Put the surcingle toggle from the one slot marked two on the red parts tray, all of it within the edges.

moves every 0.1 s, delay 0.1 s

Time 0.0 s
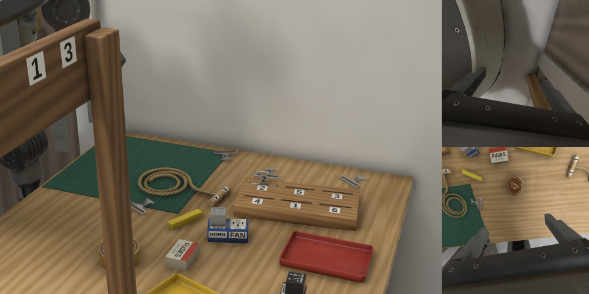C525 R445614504500600500475500403110e439538444 L396801614510599500546495589110e382669614

hold
B500500504
B502500516
B503500532
R501500501 B505500548
R501500502 B506500560
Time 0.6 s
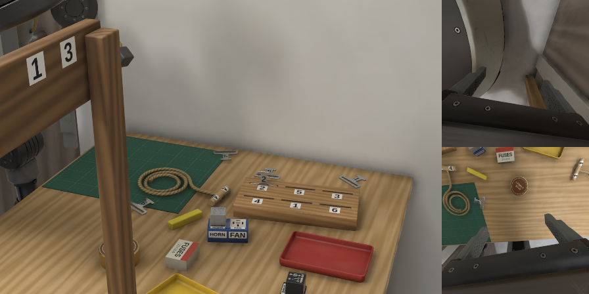C525 R448614509500600500480500402110e443538447 L393801616510599501541495591110e380669615

L499500501 B507500569
B507500573
B507501575
R500500501 B507501572
B506500565
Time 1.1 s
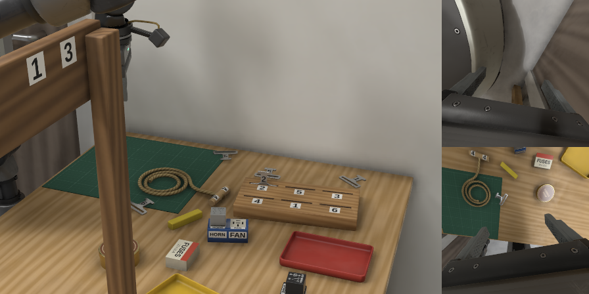C525 R458613532500600500505500400110e468538470 L378801622510599504517495598110e366669618

R500500500 B505500554
B504500540
B503500525
R500500498 L501500499
R500500498
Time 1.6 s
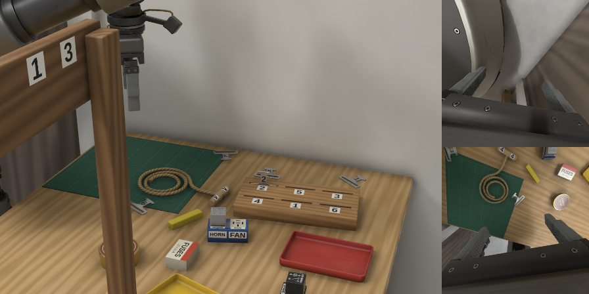C525 R461614548500600500521500402110e482538491 L368801624509599505501495600110e356669618

hold
hold
hold
R504502501500504500500
R509505501500508500494e500498496
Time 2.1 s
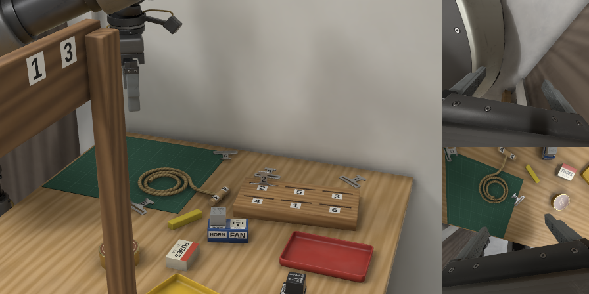C525 R461614547500600500520500402110e482538491 L369801624509599505502495600110e356669618

R516509502500514501500e497492495
R521511503501519501495e495488495
R524512503501522501500e495489496
R524512503501522500496e495488496
R525513503501522500500e494488500
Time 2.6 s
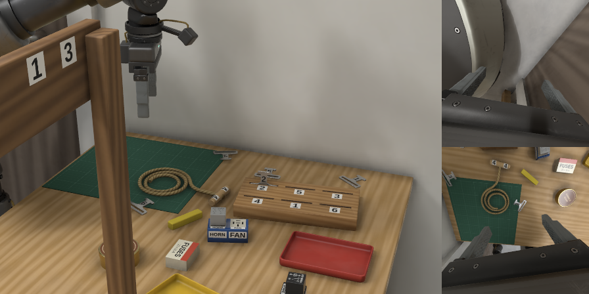C525 R469618548499600501494501400095e481535489 L369801624509599505502495600110e357669618

R524512503501522500496e497494501
R524512503501522500500e502504501
R525513503501522501496e506512499
R525514503501522501500
R525513503501522500495
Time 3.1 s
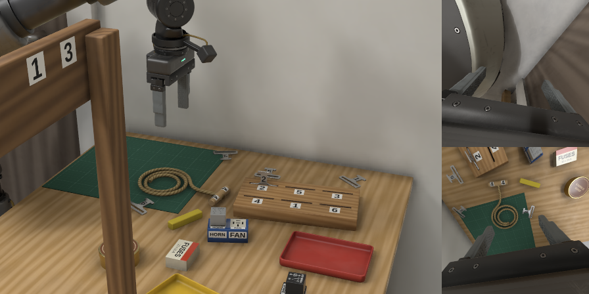C525 R481624550498600502459501409088e481534490 L369801624509599505502495600110e356669618

R524513503501522500500
R524513504501522500496
R524513504501522501500
R525513503501522500496
R525513503501522500500
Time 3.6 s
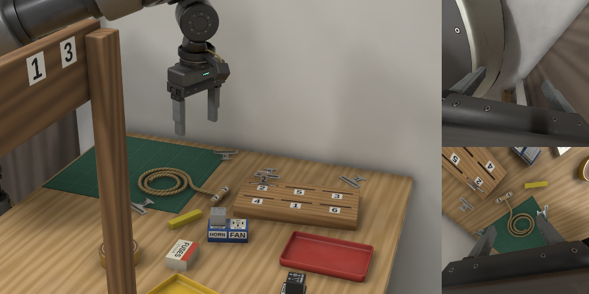C525 R493630551498600504429502430074e484541490 L369801624509599505502495600110e356669618

R524513503501522500496
R524513503501522501500
R524513503500522501495
R524513503500522500500
R525513504501522500496
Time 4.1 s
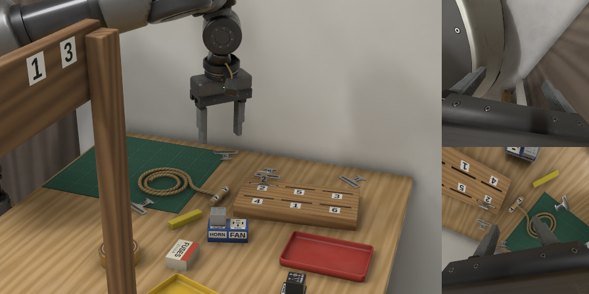C525 R504637553499600506409501459066e486548493 L369801624509599505502495600110e356669618

R525513504501522500500
R525513503501522500496
R524513503501522500500
R524513503501522500496
R524512503501522500500
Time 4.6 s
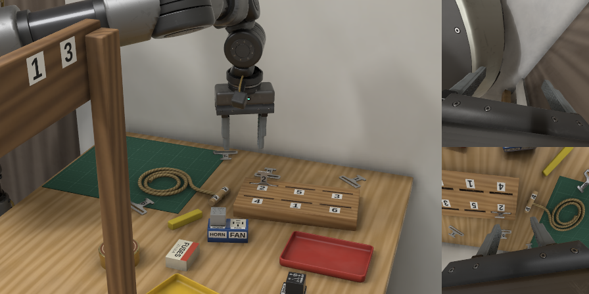C525 R516643555500600507400501494053e487556497 L369801624509599505502495600110e356669618

R523512503501521500500
R518509502500516500500
R512507502500511500500
R506503501500506500500
hold
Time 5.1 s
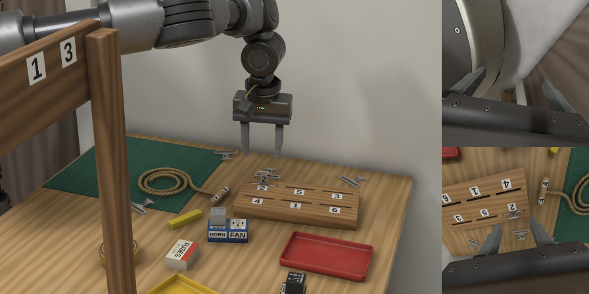C525 R524647556501600507402500521054e487562503 L369801624509599505502495600110e356669618

hold
hold
R501508501500499500493
R502517501500499500487
R502524502
R503524502500500499497
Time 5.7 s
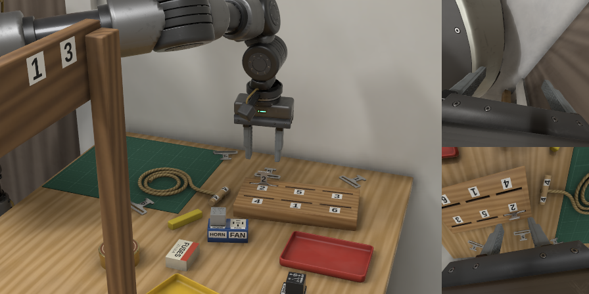C525 R525650556501600508402500522041e487564504 L369801624509599505502495600110e356669618

R502521501
R501517501
R500510500
hold
hold
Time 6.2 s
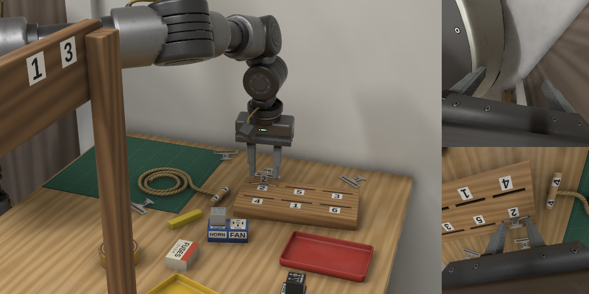C525 R525659557502600507402500522038e488570506 L369801624509599505502495600110e356669618

R500500500501500500483
R500500500
hold
hold
hold
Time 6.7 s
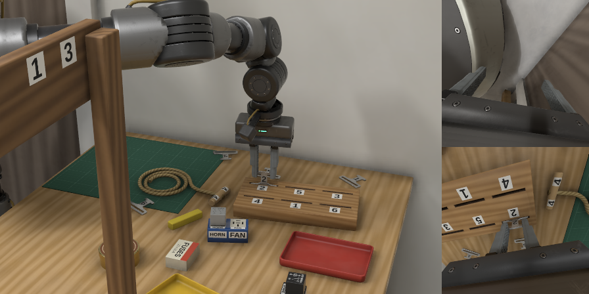C525 R525660557502600508402500522026e488570505 L369801624509599505502495600110e356669618

hold
R500491500
R500481500
R501467500
R501462497498499500500
R505467486495494499500
R510479475492488498500
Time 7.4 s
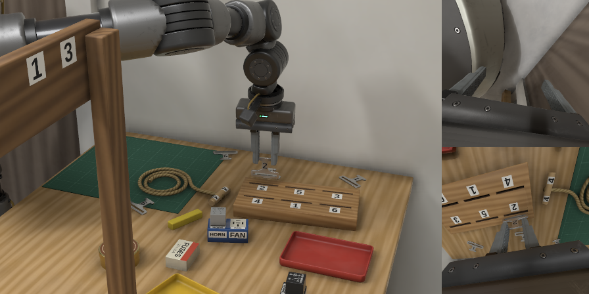C525 R526650556502600508402501522026e487564504 L369801624509599505502495600110e356669618

R514491466490484498500
R516497464489483497500
R516500463488483497500
R516500463488483497500
R515500463488483497500
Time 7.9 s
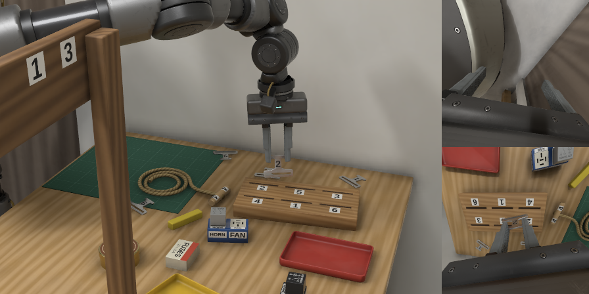C525 R532644542506600494400506498026e486557504 L369801624509599505502495600110e356669618

R515500463489483497500
R515501463489483497500
R516501463489483497500
R516501464488483496500
R516500464488483496500
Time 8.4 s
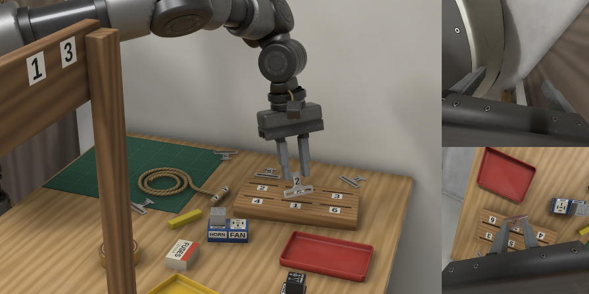C525 R539645525514597478405507469026e486555502 L369801624509599505502495600110e356669618

R516499463489483497500e502499485
R516499463489483497500
R515501463489483497500
R515504464489483497500e502501481
R513516470490486497500e505517481
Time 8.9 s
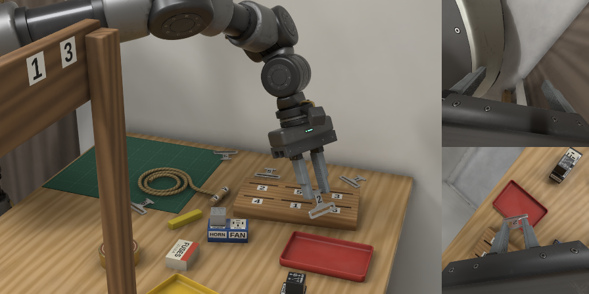C525 R547645507527590467418504443026e487554495 L369801624509599505502495600110e356669618

R510529476492489498500e506529482
R506534486e505531489
R503527493498497499500e503522496
R500515499
hold
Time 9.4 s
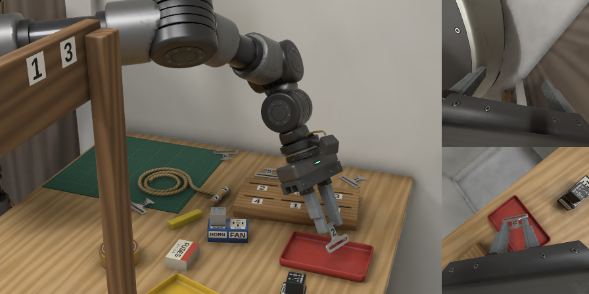C525 R551656498535586463428499431026e489564489 L369801624509599505502495600110e356669618

R500500501
hold
hold
R500508501501500500500
R500516501
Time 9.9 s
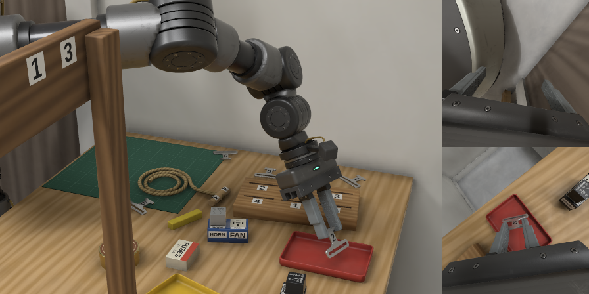C525 R551657498536585462428499430026e489565489 L369801624509599505502495600110e355669618

R498520503e502520499
R496517505
R494514506
R493512506
R494514506
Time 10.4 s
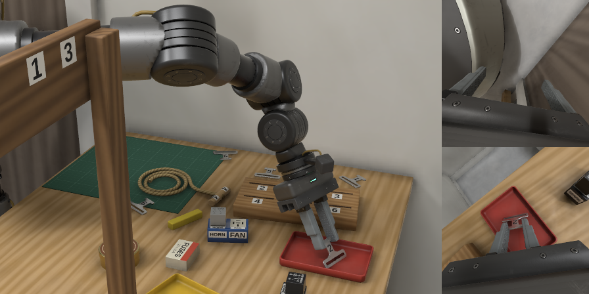C525 R550664499536586463428500430026e490571489 L369801624509599505502495600110e356669618

R496513504
R498509502
hold
hold
hold
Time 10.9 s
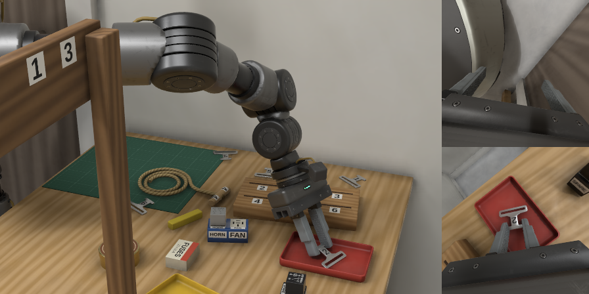C525 R548668501536586463428500430026e490574491 L369801624509599505502495600110e356669618

R499501500501500501512
hold
hold
R500500500500500500500
hold
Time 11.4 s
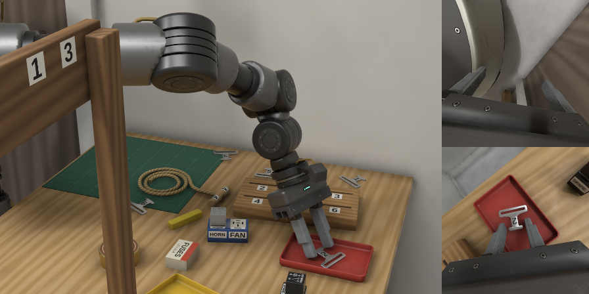C525 R548669501536586464428500430038e490574490 L369801624509599505502495600110e356669618

hold
R500495501
R499486501
R497474503500500500505
R494461506
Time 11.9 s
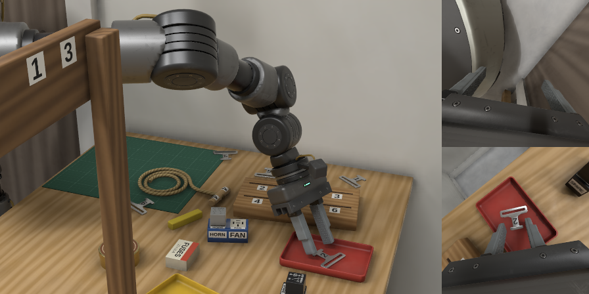C525 R548666501536586464428500430038e490573490 L369801624509599505502495600110e356669618

R492454509500500500507
R491451510
R491458509500500500503
R493467507
R495480504
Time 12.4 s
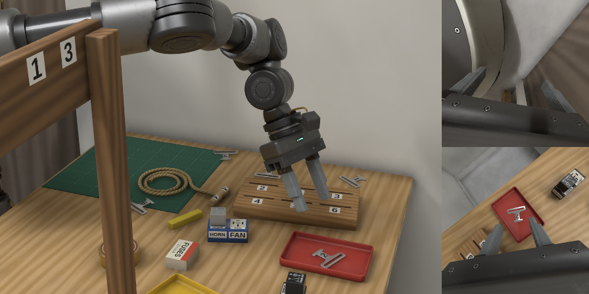C525 R544646505536586464429501430052e488558488 L369801624509599505502495600110e356669618

hold
hold
hold
hold
hold
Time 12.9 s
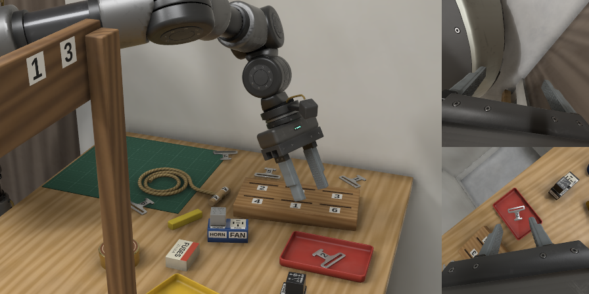C525 R543642506536586464428500430052e488554488 L369801624509599505502495600110e356669618

hold
hold
hold
hold
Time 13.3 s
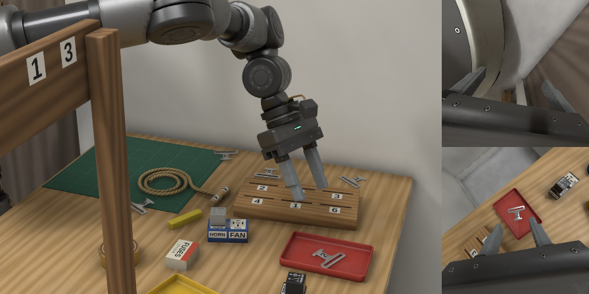C525 R543642506536586464428500430052e488555488 L369801624509599505502495600110e356669618

R500499500
hold
hold
R500500500
done
